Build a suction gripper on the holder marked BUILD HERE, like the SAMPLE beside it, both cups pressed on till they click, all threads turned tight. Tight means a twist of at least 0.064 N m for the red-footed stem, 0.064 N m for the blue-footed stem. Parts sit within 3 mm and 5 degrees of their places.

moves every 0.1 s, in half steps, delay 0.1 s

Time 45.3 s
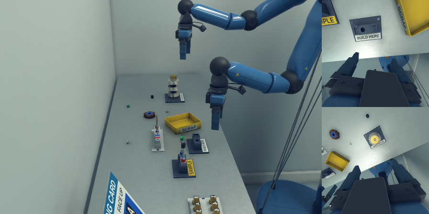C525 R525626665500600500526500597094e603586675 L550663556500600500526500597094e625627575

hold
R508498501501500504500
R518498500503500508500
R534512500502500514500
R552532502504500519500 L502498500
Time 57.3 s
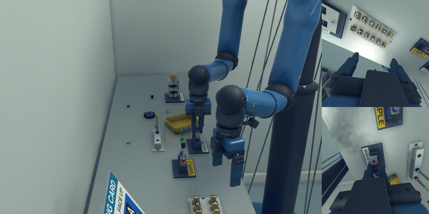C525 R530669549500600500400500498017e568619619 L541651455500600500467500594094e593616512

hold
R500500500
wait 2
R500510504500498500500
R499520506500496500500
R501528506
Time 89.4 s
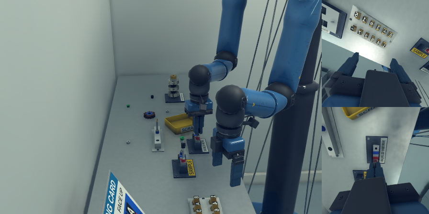C525 R531666544500600500599500515007e566618615 L542651455500600500467500594094e593616512

R502502500500564500500
R500502500500522500500
hold
hold
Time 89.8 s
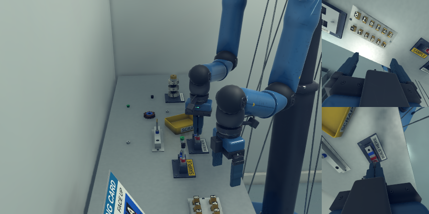C525 R531666544500600500597500476007e566618615 L542651455500600500467500594094e593616512

R500502502500494500510
R500502502500484500507
R500502502500458500500
R500502500500432500500
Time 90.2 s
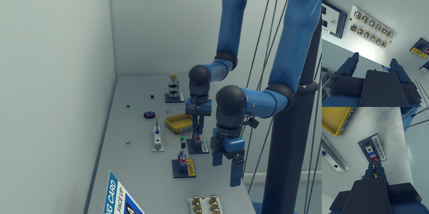C525 R531667544500600500599500485017e566618615 L542651455500600500467500594094e593616512

R500500500500410500500
R500498500500396500500
R500498500500392500500
R500498500500390500500
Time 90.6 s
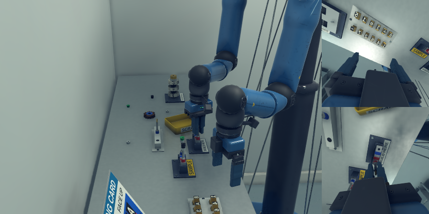C525 R531667544500600500585500552014e566618615 L542651455500600500467500594094e593616512

R500500500500390500500
R500500500500392500500
R500500500500392500500
R502498500500390500500
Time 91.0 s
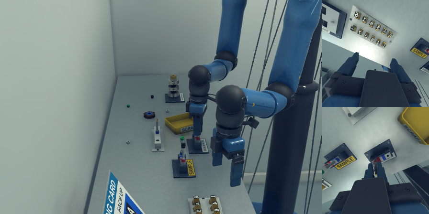C525 R531667544500600500530500596014e566618615 L542651455500600500467500594094e593616512

R502498500500390500500
R500500500500390500500
R500500500500390500500
R500498500500392500500
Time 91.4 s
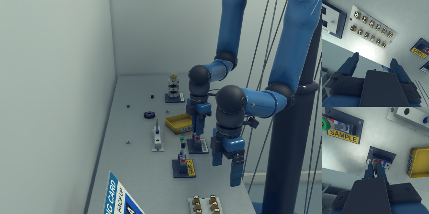C525 R531667544500600500441500580014e566618615 L542651455500600500467500594094e593616512

R500498502500392502500
R500500502500390502500
R500500500500390500500
R500498500500390500500
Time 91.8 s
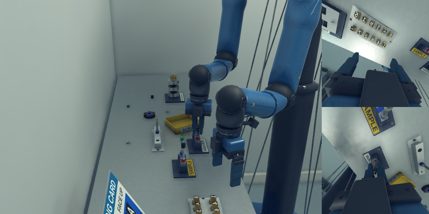C525 R531667544500600500401500511014e566618615 L542651455500600500467500594094e593616512

R500498500500392500500
R500500500500392500500
R500500500500390500500
R500500500500390502500
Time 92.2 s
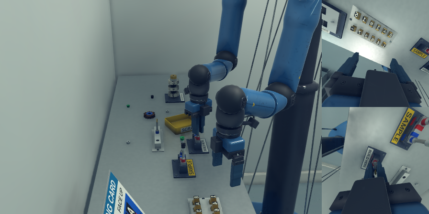C525 R531666544500600500424500435014e566618615 L542651455500600500467500594094e593616512

R500498500500390502500
R502498500500390500500
R502498500500390500500
R500500500500392502500
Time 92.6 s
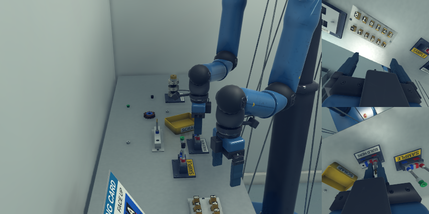C525 R531666544500600500498500400014e566618615 L542651455500600500467500594094e593616512

R500500500500392502500
R500500500500398500500
R500498500500436500500
R500498502500478500500
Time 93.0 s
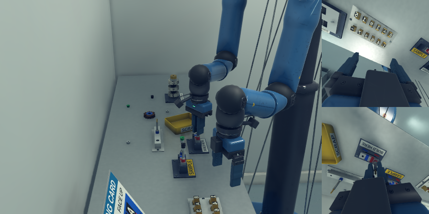C525 R531666544500600500567500426014e566618615 L542651455500600500467500594094e593616512

hold
R500500500
R500500500500502500486
R500500500500506500500
R500500500500514500500
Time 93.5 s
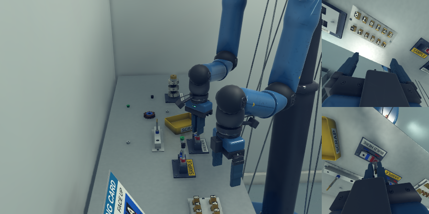C525 R531666544500600500570500428014e566618615 L542651455500600500467500594094e593616512

R500500500500540500500
R500500500500568500500
R502500500500590500500
R502500500500602500500
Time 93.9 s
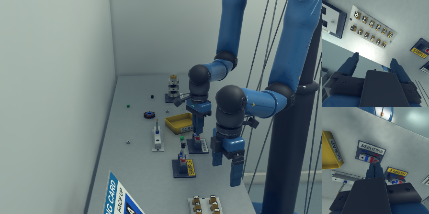C525 R531666544500600500545500411007e566618615 L542651455500600500467500594094e593616512

R500500500500608500500
R500500500500610500500
R500500500498610500500
R500500500498610500500
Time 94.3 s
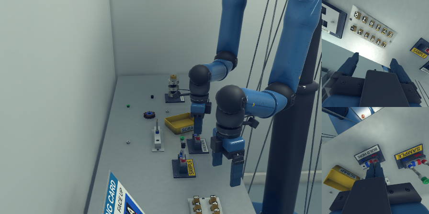C525 R531666544500600500468500405007e566618615 L542651455500600500467500594094e593616512

R500500500500610498500
R500502500500608498500
R500500500500608500500
R502500500498610500500
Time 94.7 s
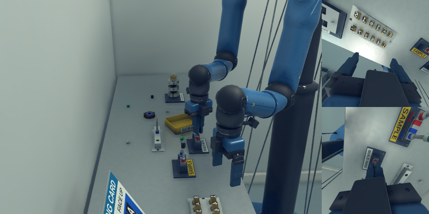C525 R531666544500600500409500459007e566618615 L542651455500600500467500594094e593616512

R502500500498610500500
R500502500500610500500
R500502500500610500500
R500502500498608500500
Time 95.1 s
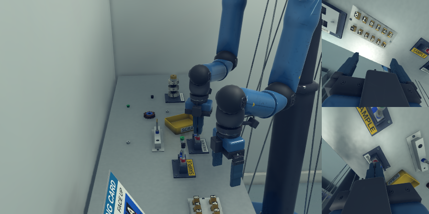C525 R531666544500600500408500540007e566618615 L542651455500600500467500594094e593616512

R500502500498608500500
R500502500498610500500
R500502500500610500500
R500502500500610500500
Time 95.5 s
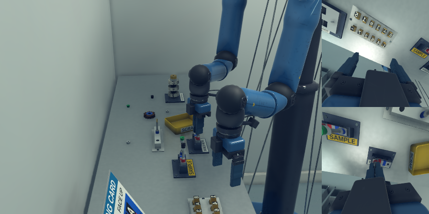C525 R531666544500600500467500594007e566618615 L542651455500600500467500594094e593616512

R500502500498610500500
R500502500498610500500
R500502500500610500500
R500502502500610500500
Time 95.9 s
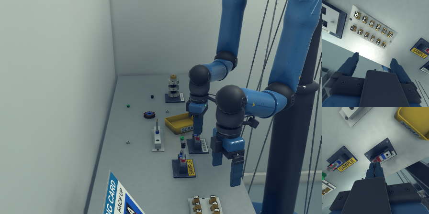C525 R531667544500600500547500588007e566618615 L542651455500600500467500594094e593616512

R500502502498610500500
R500502502498610500500
R502502500500610500500
R502502500500602498500
